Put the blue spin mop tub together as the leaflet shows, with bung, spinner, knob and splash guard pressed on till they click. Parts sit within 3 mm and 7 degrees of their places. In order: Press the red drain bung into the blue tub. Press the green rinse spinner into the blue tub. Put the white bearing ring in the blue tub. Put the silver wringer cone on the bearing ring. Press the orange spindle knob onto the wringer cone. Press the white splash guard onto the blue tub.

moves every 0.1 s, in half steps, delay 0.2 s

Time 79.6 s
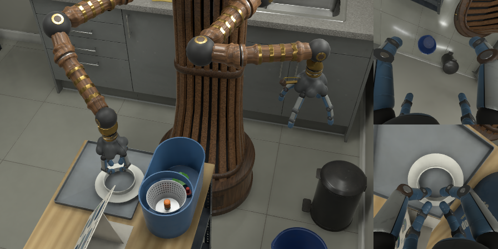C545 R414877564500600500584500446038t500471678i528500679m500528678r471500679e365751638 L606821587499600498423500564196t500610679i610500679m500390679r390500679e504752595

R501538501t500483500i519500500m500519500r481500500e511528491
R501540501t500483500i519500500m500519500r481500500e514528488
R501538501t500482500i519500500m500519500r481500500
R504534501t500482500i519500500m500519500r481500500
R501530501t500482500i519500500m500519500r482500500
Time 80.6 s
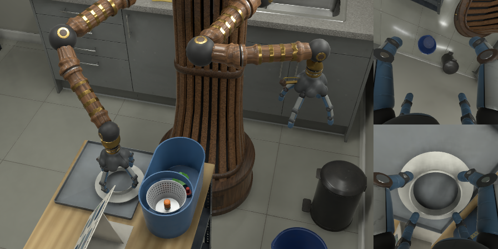C545 R414895563500600500584500446146t500417679i582500679m500583679r418500679e369764636 L606821587499600498423500564196t500610679i610500679m500390679r390500679e504752595

R503512503e511510491
R501506501
hold
hold
hold
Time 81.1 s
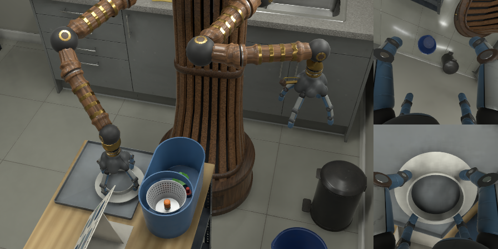C545 R414899563500600500584500446151t500415679i585500679m500585679r415500679e370766636 L606821587499600498423500564196t500610679i610500679m500390679r390500679e504752595

Rt500510500i496500500m500494500r505500500
Ri490500500m500489500r511500500
Rt500507500i489500500m500489500r511500500
Rt500501500i496500500m500495500r505500500
Rt500495500m499498500r501500500
Rt500506500i485500499m499484499r516500499
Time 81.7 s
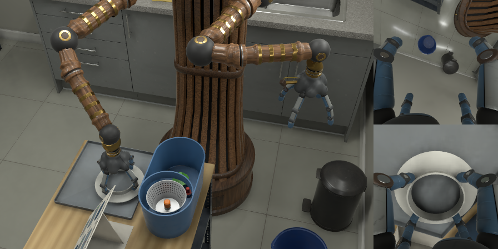C545 R414899563500600500584500446136t500422679i578500679m500578679r422500679e370766636 L606821587499600498423500564196t500610679i610500679m500390679r390500679e504752595

Rt500518499i469500496m500468496r532500496
Rt500526497i459501492m500459492r542501492
Rm500460493
hold
R501488501i461502493m499462493r540502493
R501470501t500523497i462502493r539502493
R501446501t500522498i463502494m499464494r538502494
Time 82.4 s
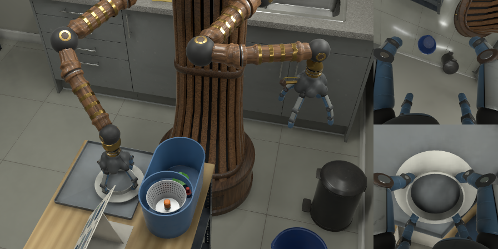C545 R414899563500600500584500446132t500423679i576499679m501575679r424498679e370766636 L606821587499600498423500564196t500610679i610500679m500390679r390500679e504752595

R503424503e489454503
R503408503t500521498i464501494m499465494r537502494e489442503
R506396503i465501494e489438509
R513392504r536502494e490436507
R521392507t500520498e497434506
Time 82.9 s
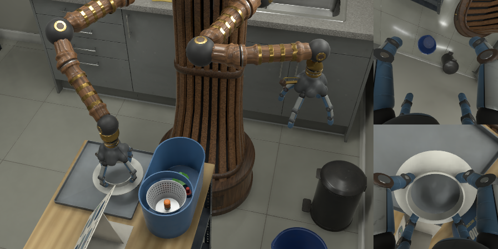C545 R414883563500600500584500446133t500423679i576499679m500575678r424498679e366755637 L606821587499600498423500564196t500610679i610500679m500390679r390500679e504753595

R534400513e503444500
R543398513e507444498
R551400510e514440494
R558410506e521454487
R566418486e535462472
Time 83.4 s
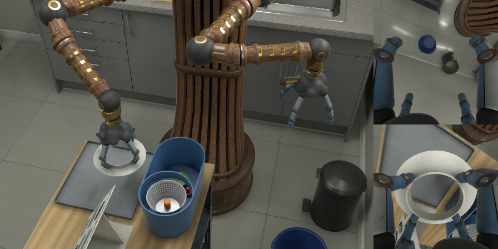C545 R420855565500600499584500446133t500423679i576499679m500575678r424498679e364736640 L606821587499600498423500564196t500610679i610500679m500390679r390500679e504752595

R575438461e550482454
R578466442e561510439
R573492426r536503494e571526432
R569510419e578538430
R566516419e579544434
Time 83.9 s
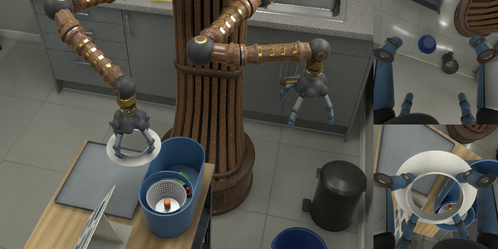C545 R438837558500600500584500446133t500423679i576499679m500575678r424498679e374728632 L606821587499600498423500564196t500610679i610500679m500390679r390500679e504752595

R566518419e582546440
R565518421e591544443
R563518422e594548448
R558516425e592548455
R549514437e585538465
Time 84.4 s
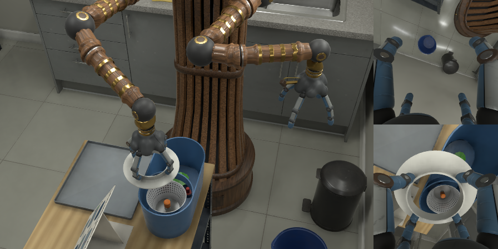C545 R456841535500600502584501446133t500423679i576499679m500575678r424499679e397738614 L606822587499600498423500564196t500610679i610500679m500390679r390500679e504752595

R536512454e572528474
R521506473e546520486
Re520512494
hold
R497496503497502500500
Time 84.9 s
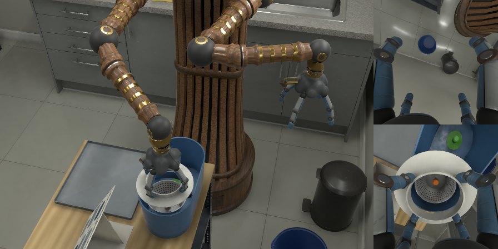C545 R468845519500600501584501446133t500423679i576499679m500575678r424499679e416746606 L607822587499600498423500564196t500610679i610500679m500390679r390500679e504753595

hold
hold
R500518500i465502494r536504494
R500536500
R500540503
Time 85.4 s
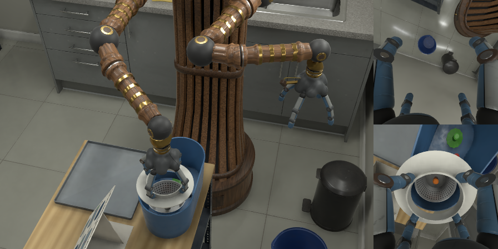C545 R468845519500600500584500445133t500423679i576499679m500575678r424499679e416746606 L607822587499600498423500564196t500610679i610500679m500390679r390500679e504752595

R500532503
R500526503
R502522504
R502520504e517514497
R500518503
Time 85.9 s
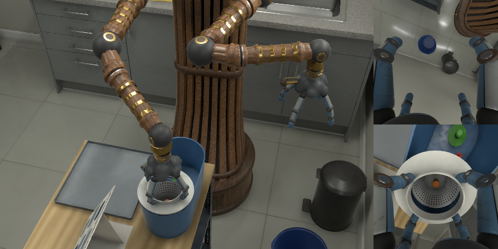C545 R468855519500600500584500445133t500423679i576499679m500575678r424499679e418753606 L607822587499600498423500564196t500610679i610500679m500390679r390500679e504752595

R499516501
R499522501i466502495m499466495
R499524501i466501495r535501495
hold
hold
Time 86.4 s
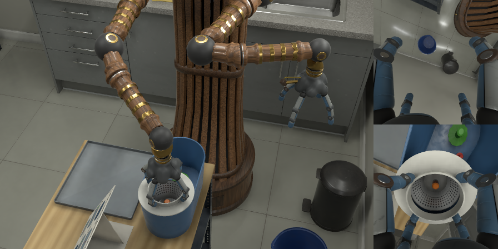C545 R468858519500600500584500445133t500423679i576499679m501575678r424499679e419754605 L607821588499600498423500564196t500610679i610500679m500390679r390500679e504752595

hold
R497516503t500516499i474501497m499474497r526501497
R497508503t500505500i491500500m500491500r509501500
R497502503t500499500i501500500m500501500r499500500
R499498504t500499500i501500500m500501500
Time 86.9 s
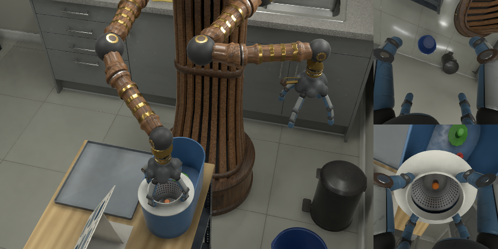C545 R468858519500600500584500445133t500422679i576498679m501575678r424498679e419755605 L607822588499600498423500564196t500610679i610500679m500390679r390500679e504752595

R499496504t500499500i501500500m500502500r498500500
Rt500498500i501500500m500502500r498500500
R500494503t500495500i505501500m499507500r494501500
R500490503t500490500i512502500m499512500r489501500
R500476503t500486500i515501500m499516500r485501500
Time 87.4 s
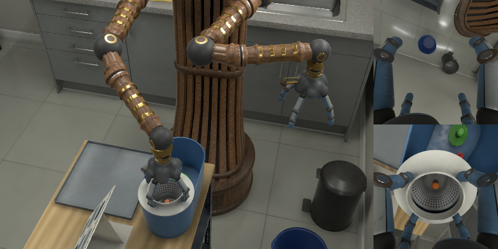C545 R468858519500600500584500445139t500419679i579498679m501578678r421498679e418754605 L607822587499600498423500564196t500610679i610500679m500390679r390500679e504752595

R499462504t500490500i511501500r489501500
R498444514496498499500e482464502
R498434523490498499500m500502500
R495438528480500498500
R495452534473500496500
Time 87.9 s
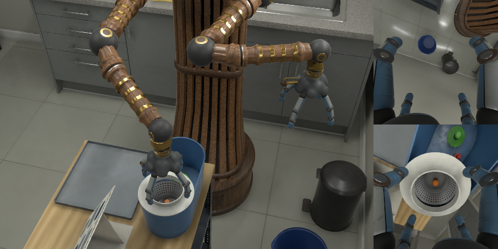C545 R468848520500600497584498446170t500405679i594500679m500594679r406500679e415748606 L607822587499600498423500564196t500610679i610500679m500390679r390500679e504752595

R494458538467500497500e430440538
R494458541463500495500
R495458543464500494500
R497460541464500494500
R497462541464500494500
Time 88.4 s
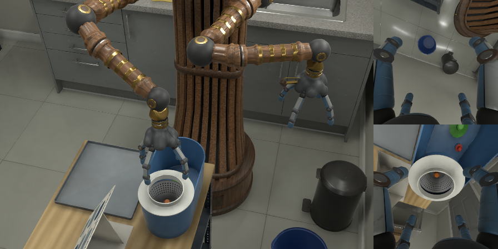C545 R467835529502595468584480449170t500405679i594500679m500595679r406500679e396730616 L606821587499600498423500564196t500610679i610500679m500390679r390500679e504753595

R495462543465500497500
R495460543465500497500
R498458542463498495500
R498460540467500497500e457522528
R497464535473500496500e467518523
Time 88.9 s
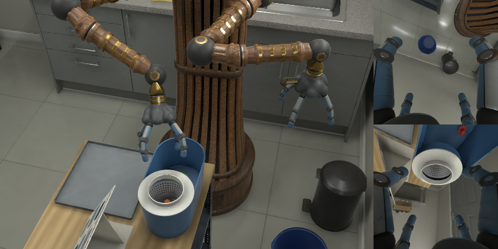C545 R466824539506578438583461459170t500405679i594500679m500595679r406500679e382722627 L606821587499600498423500564196t500610679i610500679m500390679r390500679e504752595

R498478520483500498500e478514515
R499492507e494510503
Re500510497
R503500500
hold
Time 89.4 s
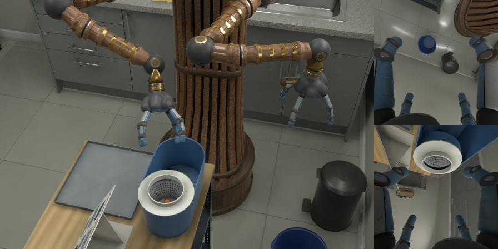C545 R465817544508566426582453467170t500405679i594500679m500595679r406500679e374725633 L606821587499600498423500564196t500610679i610500679m500390679r390500679e504752595

hold
hold
hold
hold
hold
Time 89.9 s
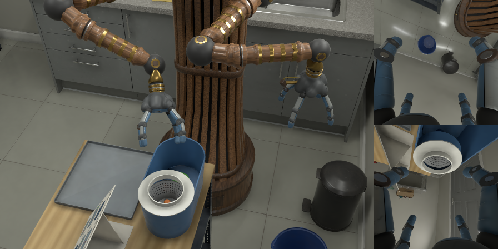C545 R465817544508566426582453467170t500405679i594500679m500595679r406500679e373726633 L606821587499600498423500564196t500610679i610500679m500390679r390500679e504752595

hold
hold
hold
hold
hold
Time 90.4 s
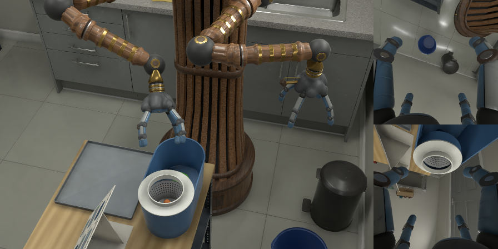C545 R465817544508566426582453467170t500405679i594500679m500595679r406500679e373726633 L606821587499600498423500564196t500610679i610500679m500390679r390500679e504752595

done
